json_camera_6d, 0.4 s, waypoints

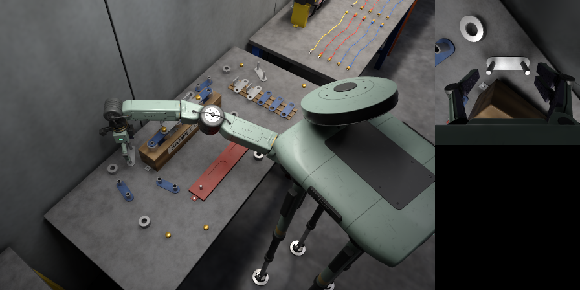R -380 13 1459, 1 58 81, -12 -81 58, 105. Base. Camera 1259, 0 -58 -81
{"arm": {"position": [-0.380, 0.013, 1.459], "rotation": [-0.993, 0.103, -0.061, -0.119, -0.808, 0.578], "gripper": 0.105}, "base": [0.000, 0.000, 0.000]}

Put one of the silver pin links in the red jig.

{"arm": {"position": [-0.380, 0.031, 1.485], "rotation": [-0.993, 0.102, -0.062, -0.119, -0.809, 0.576], "gripper": 0.105}, "base": [0.000, 0.000, 0.000]}
